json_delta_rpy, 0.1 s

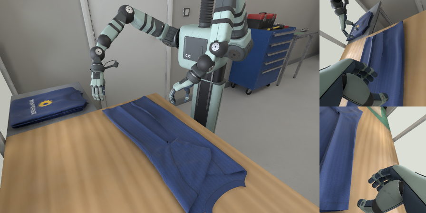R 604 -202 112, -4 -2 -100, 70 71 -4, 38, tips 13 14 104, 18 65 105, 3 65 105, -10 65 102. L 395 111 122, -3 2 -100, -62 78 3, 38, tips 13 -14 104, 18 -64 106, 3 -64 106, -10 -65 102. Base. Camera 976 517 517, -63 -57 -52, -68 74 0

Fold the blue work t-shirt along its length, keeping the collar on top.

{"right": {"position": {"x": -0.9, "y": -0.6, "z": -1.9}, "rotation": {"roll": 0.3, "pitch": -0.3, "yaw": 2.6}}, "left": {"position": {"x": -2.6, "y": -17.5, "z": -1.6}, "rotation": {"roll": 0.1, "pitch": 0.0, "yaw": -4.0}}}
